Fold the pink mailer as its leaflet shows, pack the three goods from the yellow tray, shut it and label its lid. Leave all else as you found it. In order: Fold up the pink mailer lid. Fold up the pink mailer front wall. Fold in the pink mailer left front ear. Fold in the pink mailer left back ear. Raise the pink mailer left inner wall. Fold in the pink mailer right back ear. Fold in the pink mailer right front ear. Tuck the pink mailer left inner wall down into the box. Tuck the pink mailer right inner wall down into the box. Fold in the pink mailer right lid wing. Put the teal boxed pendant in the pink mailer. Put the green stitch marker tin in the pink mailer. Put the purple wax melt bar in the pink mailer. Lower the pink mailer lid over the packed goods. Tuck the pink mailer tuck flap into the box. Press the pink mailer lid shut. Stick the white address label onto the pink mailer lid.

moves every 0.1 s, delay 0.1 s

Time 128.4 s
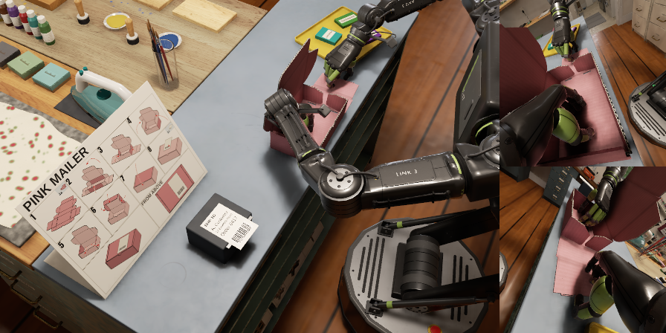C553 R569773540491599493425488434030t515515607i516576607m506543574r490541566l478539560e658712583 L540768483517598488469493405045t515483625i521423626m504424625r488423622l472420609e548715396

R497490495 Lm500496503
R497487495t502504498 Lr499494501
R496484493 Lr499494501
R495483490t502505497
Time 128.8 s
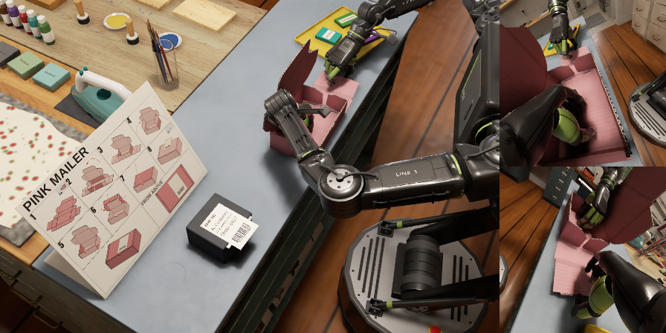C553 R568769539491599492426488434030t516515608i516576607m506543574r490541566l478539560e659711583 L540768483516598488469493405045t515483625i521423626m504424625r488423622l472420609e548715396

R493483487
R491483484 Lm500495503
R490486483t500502499 Lr499493501
R492488486t499498501 Lr499494501
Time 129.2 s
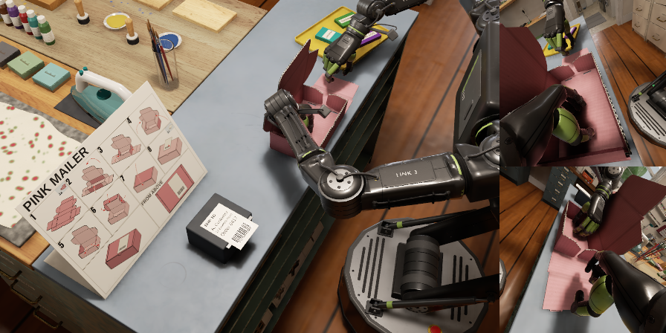C553 R565762534491599492426488434025t518520605i516576607m506543574r490541566l478539560e655711583 L540768482517598488469493405045t515483625i521423626m504423625r488422622l472420609e548715396

R494491488t499497501
R494492489t499497501
R496490493
R499487498
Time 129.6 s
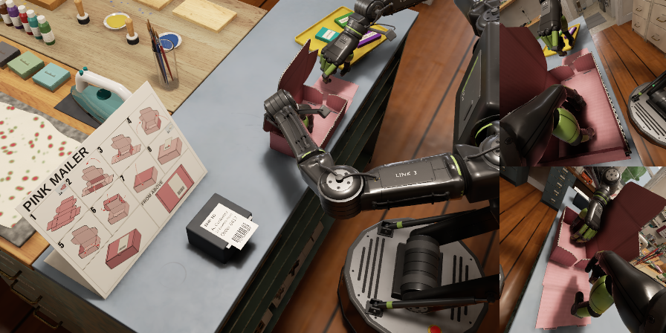C553 R563758530490599492426487434028t517517606i516576607m506543574r490541566l478539560e652712583 L540768483517598488469493405045t515483625i521423626m504423625r488422622l472420609e548715396

R507494513
R514505526 Lm499495503
R514515527
R511520520 Lr498495501
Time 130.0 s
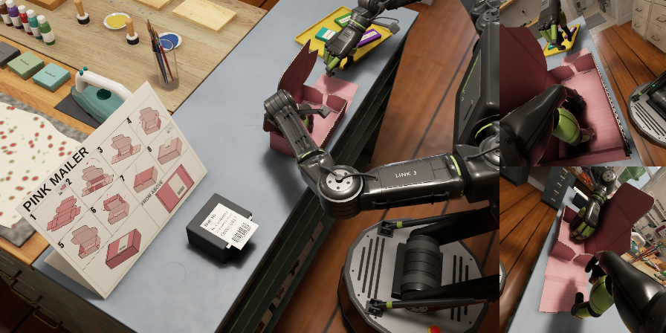C553 R567758537490599492425487435028t516517607i516577607m506543574r490541566l478539560e657709583 L540768483517598488469493405045t515483625i521423626m504423625r488422621l472420609e548715396

R506516512
R502508506
R501503502
hold
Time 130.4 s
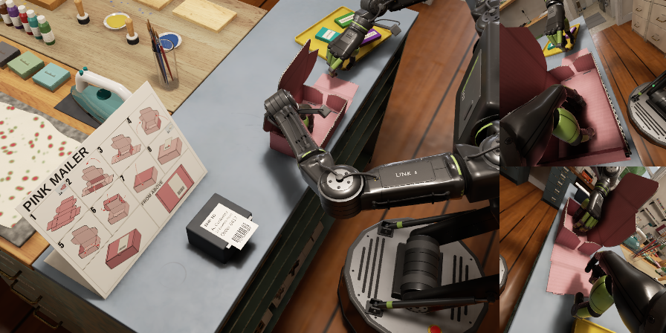C553 R570764542490599492426487434028t516517607i516577607m506543574r490541566l478539560e661708583 L540768483517598487469493405045t515483625i521423626m504424625r487423621l472420609e548715396

Lm500494504
R499500499 Lr499495501
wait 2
Lm501493504
hold
R499500500 Lr500495501
R498500500 Lm500492503
hold
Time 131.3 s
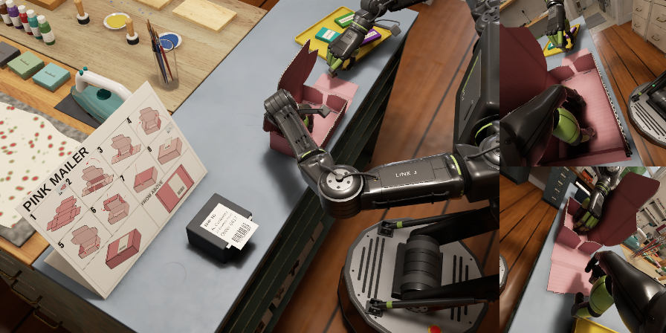C553 R570764542490599492425487435028t516517607i516577607m506543574r490541566l478539560e661708583 L540768483517598488469493405045t515483625i521423626m504424625r488422621l472420609e548715396

hold
Lr499495502
hold
R498506499 Lm500492504
R495517499
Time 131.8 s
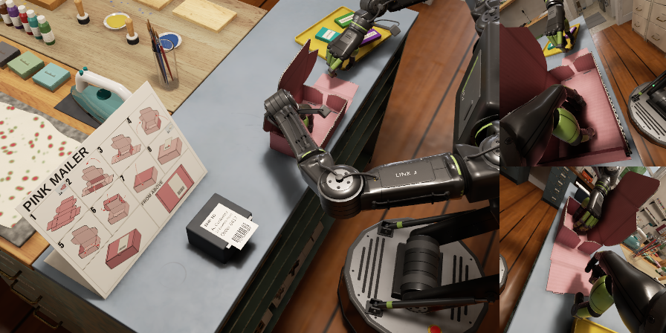C553 R569764542490599492426487435028t516517607i516577607m506543574r490541566l478539560e661708583 L540768483516598488469493405045t515483625i521423626m504424625r488422622l472420609e547715396

R495521499
R497516499
R499510499 Lm499491503
R500508499
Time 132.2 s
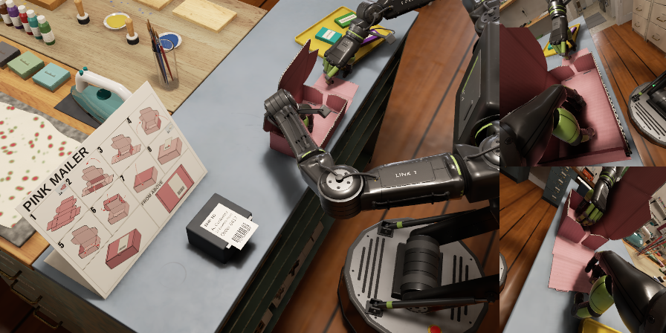C553 R568772542490599492426487435028t516517607i516577607m506543574r490541566l478539560e659711583 L540768483516598488469493405045t515483625i521423626m504424625r488422622l472420609e548715396

R499506498 Lr499496501
R496503496 L502515495
R493502493
R492501492
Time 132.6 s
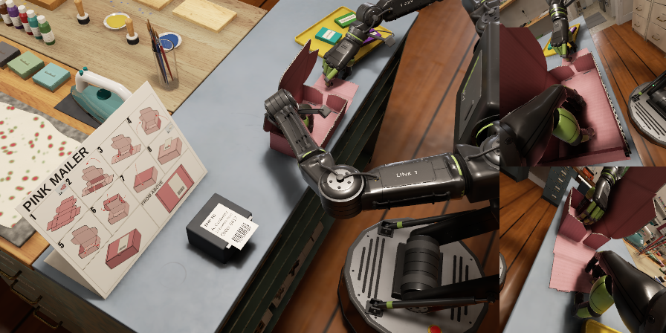C553 R567773541490599492425488435029t516516607i516577607m506543574r490541566l478539560e657713583 L540768483516598488469493405045t515483625i521423626m504423625r487422622l472420609e548715396

R494501493
Lr500496501
R496502495499500500500t500503499 Lm500490503
Rt500504499
hold
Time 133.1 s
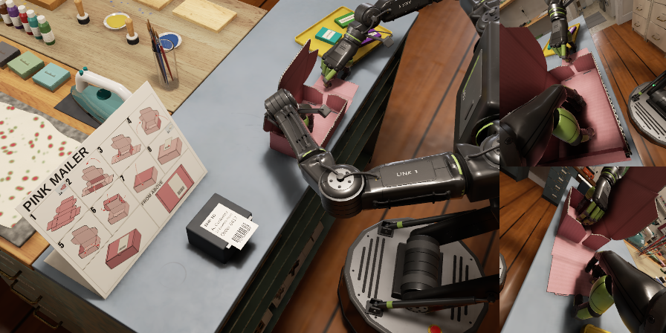C553 R566773541491599493425489435031t516514607i516577607m506543574r490541566l478539560e657713583 L540768483516598487469493405045t515483625i521423626m504424625r487422622l472420609e548715396

R496501495t500505498
R496500495t499505498 Lm500489503
R495498494t499506498 Lr500496500
R495496494
R495493494e498495501
R496489494t500506497e498494501 Lm499488503r500496501
R495486493t501506497
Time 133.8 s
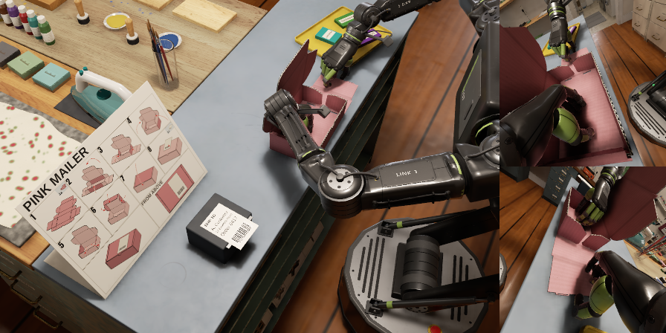C553 R566771540491599492425488434030t515515608i516577607m506543574r490541566l478539560e656711583 L540768482516598487469493405045t515483625i521423626m504425625r488423621l472420609e548715396

R494484491t501506496 Lm499487503
R492482488
R491483485t501506496 Lm499486504r500495502
R490485483
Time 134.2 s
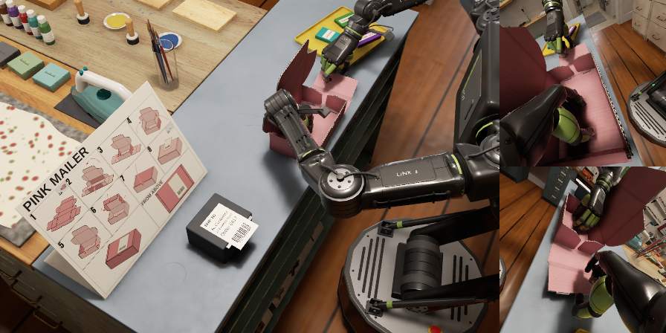C553 R565766539491599493425488435028t515517607i516577607m506543574r490541566l478539560e656711583 L540768482516598487469492405044t515483625i521423626m504425624r487423621l472420609e548715396

R489488481
R488492482 Lm499485504
R490496485t500500499
R493496490t500499500 Lr500496502
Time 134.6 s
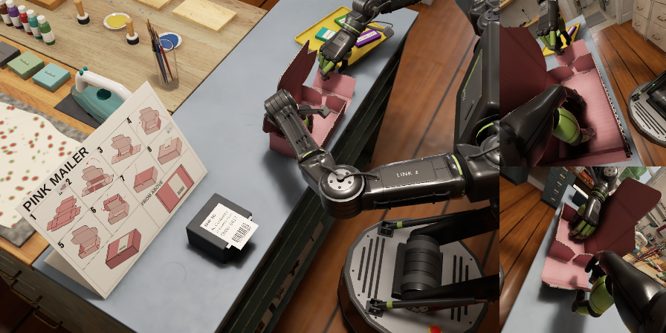C553 R561759532491599492425488434023t517522604i516577607m506543574r490541566l478539560e650711583 L540768482516598487469493405045t515483625i521423626m504424625r487422621l472420609e548715396

R496492495t500498500
R502492505t500497501
R511499520t499495502 Lm499485503
R517510527
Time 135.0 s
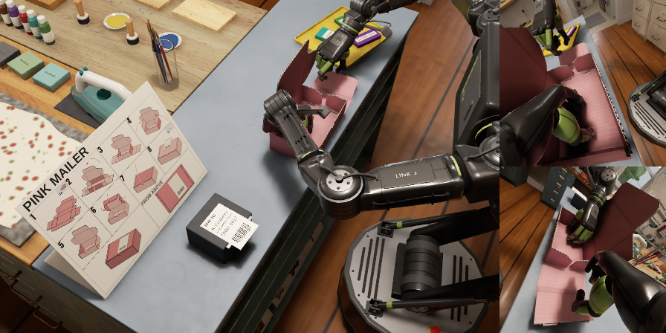C553 R561756532491599492426488434025t517521605i516577607m506543574r490541566l478539560e653710583 L539768482516598487469493405045t515483625i521423626m504424625r488422622l472420609e547715396

R519518522 Lr500497502
R516518513
R509512506
R504506503
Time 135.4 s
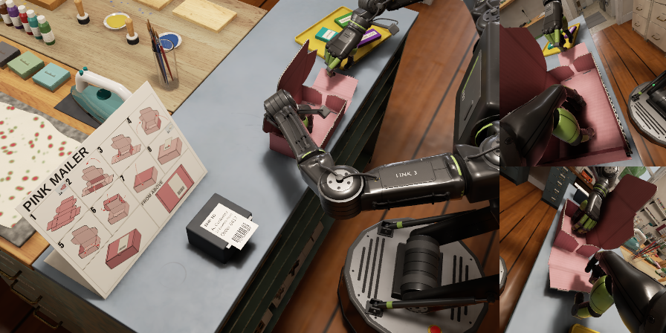C553 R568762540491599492425487435028t516517607i516577607m506543574r490541566l478539560e660708583 L539768482516598487469493405045t515483625i521423626m504424625r488422622l472420609e548715396

hold
hold
Lm499484503r500496501
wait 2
R498514499
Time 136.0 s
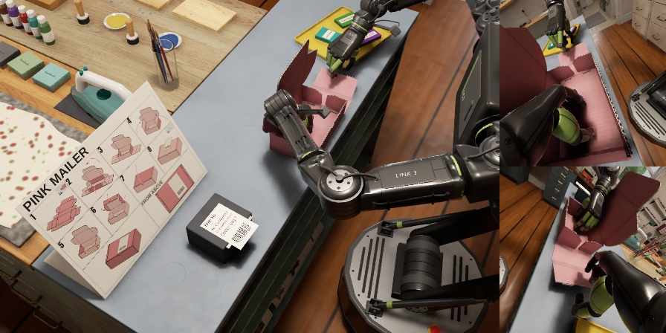C553 R570764541491599492425488435028t516517607i516577607m506543574r490541566l478539560e661708583 L539768482516598487469493405045t515483625i521423626m504423625r488422622l472420609e547715396

R496526498
R490522493 Lr500497501
R484510489
R486502488
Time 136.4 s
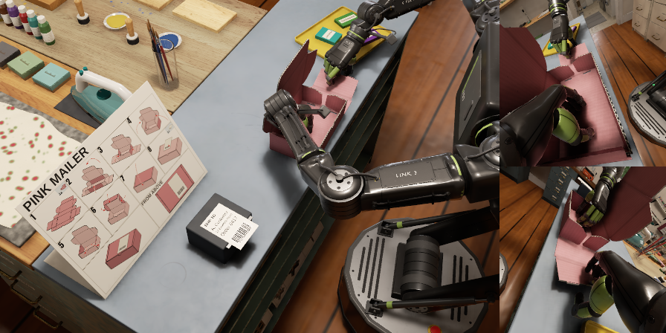C553 R566772539491599492425488435028t516517607i516577607m506543574r490541566l478539560e656713583 L539768482516598487469493405045t515483625i521423626m504423625r488422622l472420609e548715396

R490495490
R492486489 Lr499497501
R491479486
R489473482
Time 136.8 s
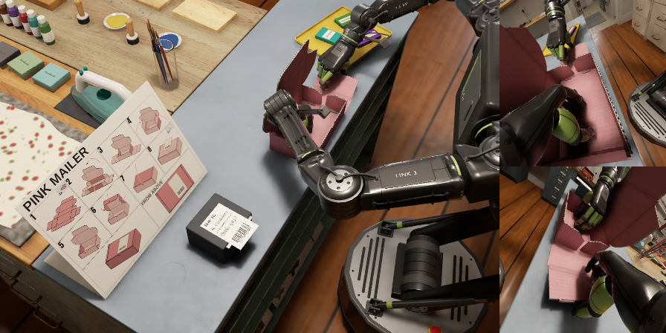C553 R562769534491599492425488435028t516517607i516577607m506543574r490541566l478539560e651714582 L539768482516598487469493405045t515483625i521423626m504423625r488422621l472420609e548715396

R487470478 Lm499483504
R486472474
R486476474
R489483480e481498497
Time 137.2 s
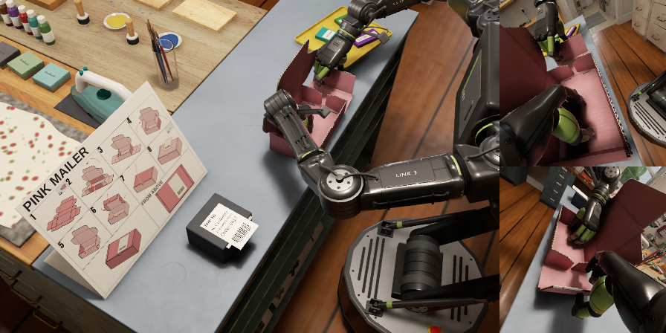C553 R558758526491599492425488435029t516516607i516577607m506543574r490541566l479539560e645714582 L540768482516598487469493405045t515483625i521423626m504423625r487422621l472420609e548715396

R492489482t502502499r500499500
R493495485t503503499 Lm499480504r500494502
R493498486500499500500
R492499484500499501500t505506498e487525490 Lm500480504r500494502
